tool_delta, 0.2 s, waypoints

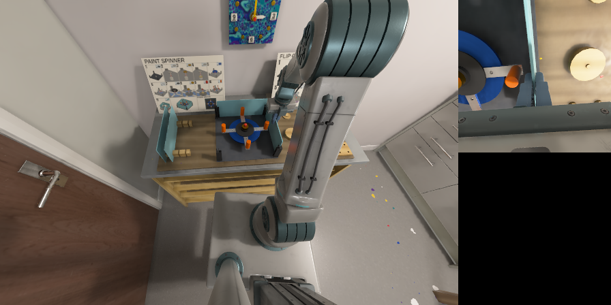R 217 548 502, 0 100 0, 100 0 7, 3. Base. Camera 660, 0 86 51, 100 0 0

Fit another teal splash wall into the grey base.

R499500501500501500516 B500500500
